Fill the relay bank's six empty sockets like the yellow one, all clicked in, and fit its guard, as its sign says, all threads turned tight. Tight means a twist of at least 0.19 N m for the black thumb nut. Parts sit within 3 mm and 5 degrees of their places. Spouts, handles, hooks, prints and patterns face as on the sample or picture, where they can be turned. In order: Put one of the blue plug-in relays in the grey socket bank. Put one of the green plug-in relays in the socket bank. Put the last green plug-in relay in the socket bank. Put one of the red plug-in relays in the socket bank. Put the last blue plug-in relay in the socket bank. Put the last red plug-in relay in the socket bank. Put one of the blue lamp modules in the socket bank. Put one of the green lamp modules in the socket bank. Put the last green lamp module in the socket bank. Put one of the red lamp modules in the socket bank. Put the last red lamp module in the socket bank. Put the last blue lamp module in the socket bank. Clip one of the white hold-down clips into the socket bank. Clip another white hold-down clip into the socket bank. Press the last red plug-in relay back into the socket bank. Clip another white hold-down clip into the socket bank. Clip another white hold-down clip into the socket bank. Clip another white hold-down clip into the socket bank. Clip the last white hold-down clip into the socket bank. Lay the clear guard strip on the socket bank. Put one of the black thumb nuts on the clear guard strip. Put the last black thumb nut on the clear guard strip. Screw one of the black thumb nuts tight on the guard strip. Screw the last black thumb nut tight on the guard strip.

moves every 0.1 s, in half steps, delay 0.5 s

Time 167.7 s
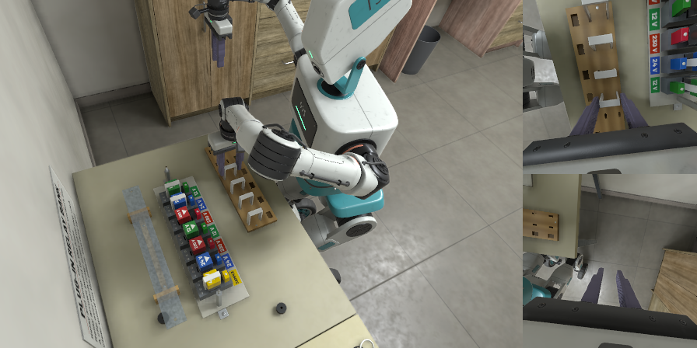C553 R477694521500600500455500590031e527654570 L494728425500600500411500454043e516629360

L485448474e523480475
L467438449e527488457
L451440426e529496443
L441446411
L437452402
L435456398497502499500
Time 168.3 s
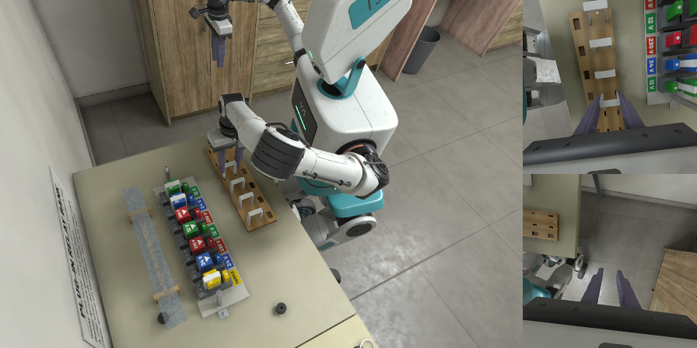C553 R477694521500600500455500590031e527654570 L492721423500600500411500454043e519626358

L437462398
L436470400
L444488412
L455508429e501514488
L473518460
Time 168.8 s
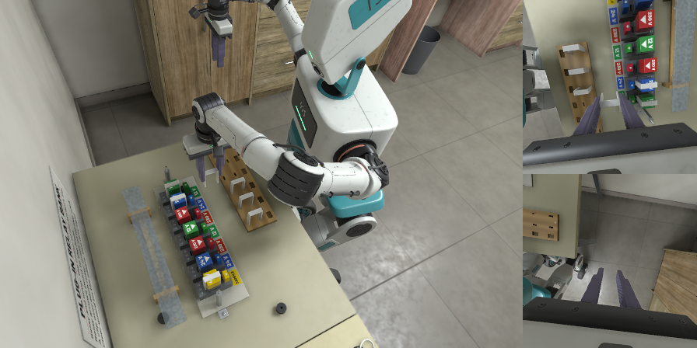C553 R477694520500600500455500590031e527654570 L477707398500600501411501454043e526628343

L490516489
L500512500
hold
hold
hold
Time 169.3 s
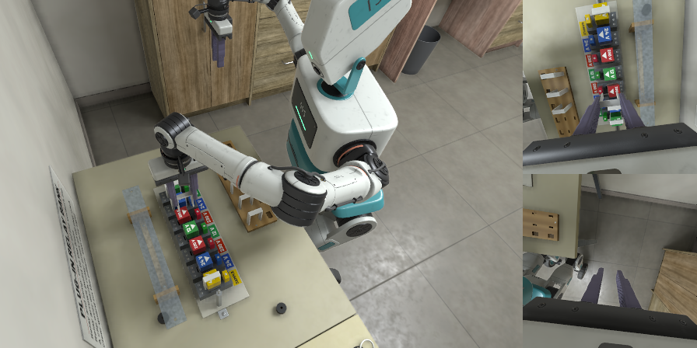C553 R477694520500600500455500590031e527654570 L464705377501600500411501455043e527632337

hold
L498504501
L497510504501498502500
L497514504
L500514500
L500520500
L500530500
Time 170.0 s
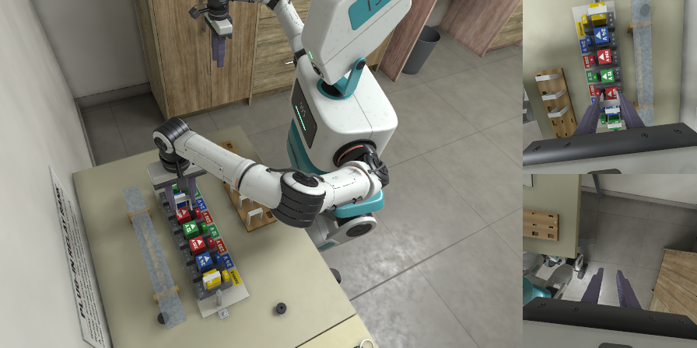C553 R477694521500600500455500590031e527654570 L464706378500600500411500455043e527633337

L500542500
L499556498
L499568498
L504576498
L511566499
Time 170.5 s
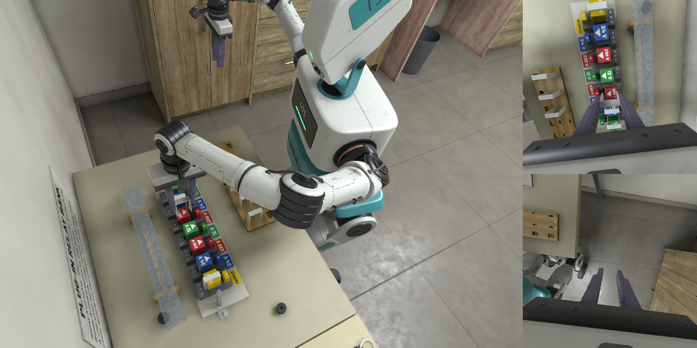C553 R478694521500600500455500589031e527654570 L463708378498600499411498454043e526633337

L511562499
L513566500
L513570500
L516564501
L515570499
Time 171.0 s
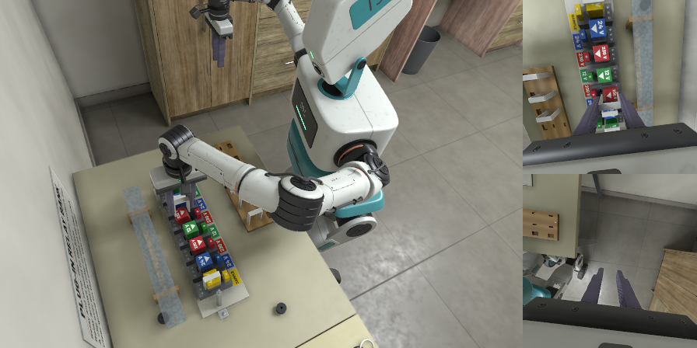C553 R478694521500600500455500590031e527654570 L462714378494600499412494454043e526635336

L518570500
L519566502
hold
L519552502
hold
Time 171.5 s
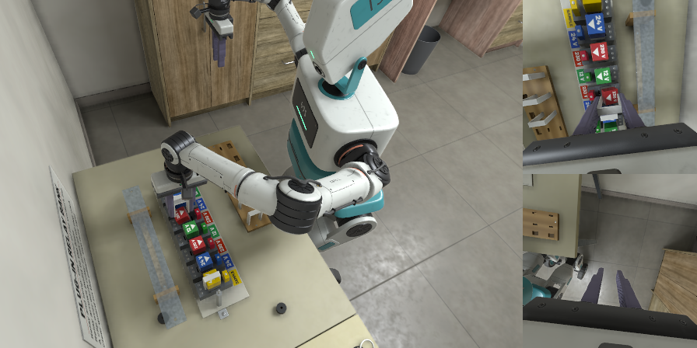C553 R478694521500600500455500590031e527654570 L461718378493600498412493454043e525637335

hold
L509526500503500492500e495504503
L502506499501500497500
L502502499500498500500
L500500500
hold
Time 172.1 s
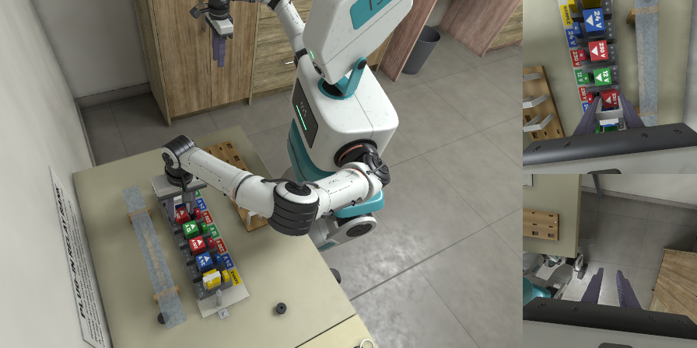C553 R478694521500600500455500590031e527654570 L461721378493600498412493454043e525638335

hold
hold
L500486500
L503472501
L507460510
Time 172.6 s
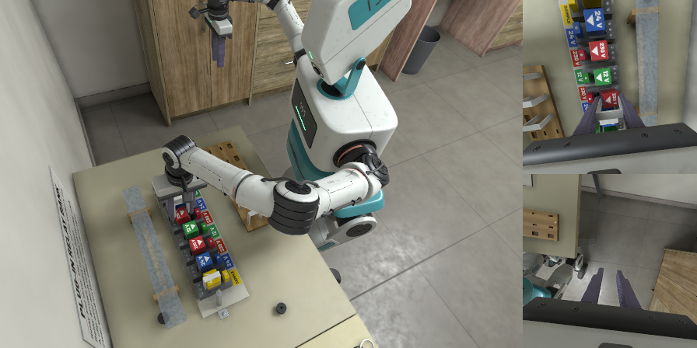C553 R477694521500600500455500590031e527654570 L461721378493600498412493453043e525637336

L517460525
L537476555501502497500
L555496582503502496500
L565510597503502496500e489478532
L566520599502500495500e485480541
